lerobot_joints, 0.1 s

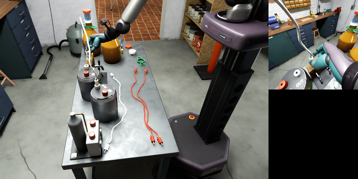R joints 42 72 23 81 8 -27 24, 705 -263 222, 64 26 -72, 43 -90 5, 3, tips 17 35 123, 16 60 125, 7 45 63, -10 43 56, -22 42 51. Torso joints 896. Base. Camera 754 671 726, -24 -72 -65, -95 32 0
{"j1.pos": 41.7, "j2.pos": 71.8, "j3.pos": 23.5, "j4.pos": 80.7, "j5.pos": 8.2, "j6.pos": -26.8, "j7.pos": 23.7, "grip.pos": 3, "thumb_x.pos": 16.6, "thumb_y.pos": 34.9, "thumb_z.pos": 123.4, "index_x.pos": 15.5, "index_y.pos": 60.5, "index_z.pos": 125.2, "middle_x.pos": 6.7, "middle_y.pos": 44.5, "middle_z.pos": 62.8, "ring_x.pos": -10.3, "ring_y.pos": 42.8, "ring_z.pos": 55.5, "little_x.pos": -22.1, "little_y.pos": 41.6, "little_z.pos": 50.5, "t1.pos": 895.7, "forward.pos": 0.0, "left.pos": 0.0, "turn_left.pos": 0.0}

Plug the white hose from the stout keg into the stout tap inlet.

{"j1.pos": 41.6, "j2.pos": 70.6, "j3.pos": 23.2, "j4.pos": 81.3, "j5.pos": 9.0, "j6.pos": -26.0, "j7.pos": 23.6, "grip.pos": 0, "thumb_x.pos": 17.9, "thumb_y.pos": 65.6, "thumb_z.pos": 108.5, "index_x.pos": 22.4, "index_y.pos": 28.2, "index_z.pos": 109.0, "middle_x.pos": 6.7, "middle_y.pos": 44.5, "middle_z.pos": 62.7, "ring_x.pos": -10.6, "ring_y.pos": 42.3, "ring_z.pos": 55.9, "little_x.pos": -21.8, "little_y.pos": 41.6, "little_z.pos": 50.4, "t1.pos": 895.5, "forward.pos": -0.1, "left.pos": 0.0, "turn_left.pos": 0.0}
